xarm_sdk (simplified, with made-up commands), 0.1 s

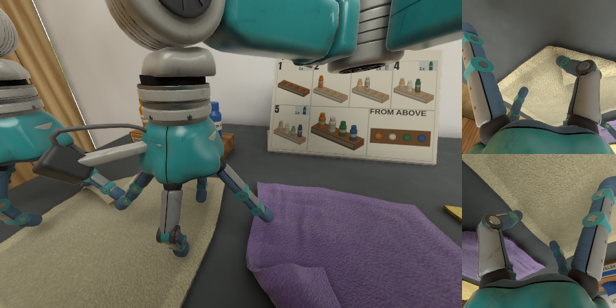R 317 -57 40, -1 1 -100, 86 -50 -2, 64, tips 0 -42 123, 94 0 110, 0 36 123, -92 0 112. L 437 116 35, -1 1 -100, 88 -48 -1, 66, tips 0 43 123, 96 0 109, 0 -37 123, -96 0 109. Base. Head -25 28. Camera 160 -38 206, 80 -37 -46, -42 -91 0
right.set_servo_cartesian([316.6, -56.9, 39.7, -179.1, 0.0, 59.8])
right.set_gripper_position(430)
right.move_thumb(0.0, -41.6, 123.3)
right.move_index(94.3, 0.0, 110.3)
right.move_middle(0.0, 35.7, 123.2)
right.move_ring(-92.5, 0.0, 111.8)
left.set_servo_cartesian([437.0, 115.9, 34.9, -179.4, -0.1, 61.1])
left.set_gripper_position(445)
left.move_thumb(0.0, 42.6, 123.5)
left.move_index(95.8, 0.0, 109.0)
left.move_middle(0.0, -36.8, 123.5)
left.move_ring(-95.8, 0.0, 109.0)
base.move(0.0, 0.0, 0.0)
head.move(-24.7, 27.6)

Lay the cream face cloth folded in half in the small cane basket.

right.set_servo_cartesian([316.5, -57.1, 30.0, -179.1, 0.0, 59.9])
right.set_gripper_position(339)
right.move_thumb(0.0, -30.6, 123.3)
right.move_index(96.3, 0.0, 108.4)
right.move_middle(0.0, 30.7, 123.1)
right.move_ring(-95.5, 0.0, 108.8)
left.set_servo_cartesian([437.0, 115.5, 24.3, -179.4, -0.1, 61.0])
left.set_gripper_position(347)
left.move_thumb(0.0, 32.0, 123.5)
left.move_index(95.5, 0.0, 109.5)
left.move_middle(0.0, -30.4, 123.5)
left.move_ring(-95.5, 0.0, 109.5)
